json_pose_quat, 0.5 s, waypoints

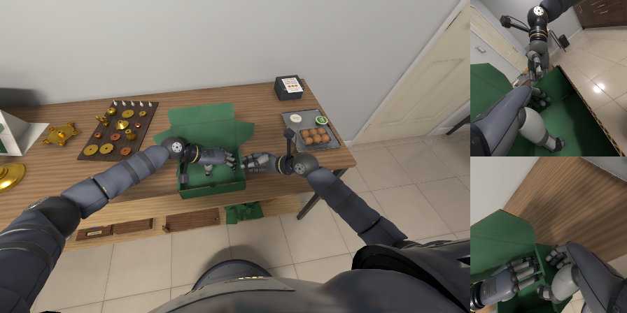R 488 -111 875, 12 95 -29, 73 -28 -62, 51, tips 15 14 124, 22 82 125, 4 79 125, -12 80 122, -28 82 109. L 497 -29 827, 2 -22 -98, -3 98 -22, 75, tips 16 2 123, 21 -90 126, 4 -87 125, -12 -93 122, -27 -94 107. Base. Head -10 55. Camera 117 -13 1463, 57 -10 -82, -17 -98 0
{"right": {"position": [0.488, -0.111, 0.875], "rotation": [0.523, -0.750, -0.292, -0.281], "gripper": 0.051, "thumb": [0.015, 0.014, 0.124], "index": [0.022, 0.082, 0.125], "middle": [0.004, 0.079, 0.125], "ring": [-0.012, 0.080, 0.122], "little": [-0.028, 0.082, 0.109]}, "left": {"position": [0.497, -0.029, 0.827], "rotation": [0.007, -0.016, 0.994, -0.109], "gripper": 0.075, "thumb": [0.016, 0.002, 0.123], "index": [0.021, -0.090, 0.126], "middle": [0.004, -0.087, 0.125], "ring": [-0.012, -0.093, 0.122], "little": [-0.027, -0.094, 0.107]}, "base": [0.000, 0.000, 0.000], "head": [-0.174, 0.961]}

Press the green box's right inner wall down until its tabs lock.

{"right": {"position": [0.490, -0.107, 0.873], "rotation": [0.528, -0.747, -0.294, -0.277], "gripper": 0.049, "index": [0.022, 0.077, 0.125]}, "left": {"position": [0.495, -0.031, 0.804], "rotation": [0.001, -0.017, 0.998, -0.061], "gripper": 0.091, "thumb": [0.016, 0.010, 0.120], "index": [0.021, -0.094, 0.125], "middle": [0.004, -0.099, 0.125]}}
